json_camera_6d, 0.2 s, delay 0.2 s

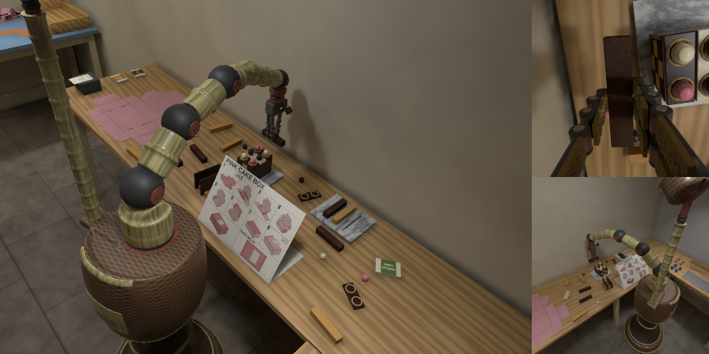R 37 -200 1851, -7 76 65, -74 40 -54, 28. Base. Camera 1222, 7 -76 -65
{"arm": {"position": [0.037, -0.200, 1.851], "rotation": [0.669, 0.515, -0.536, -0.740, 0.397, -0.542], "gripper": 0.028}, "base": [0.000, 0.000, 0.000]}

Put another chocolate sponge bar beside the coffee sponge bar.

{"arm": {"position": [0.089, -0.161, 1.795], "rotation": [0.463, 0.598, -0.655, -0.884, 0.256, -0.391], "gripper": 0.028}, "base": [0.000, 0.000, 0.000]}
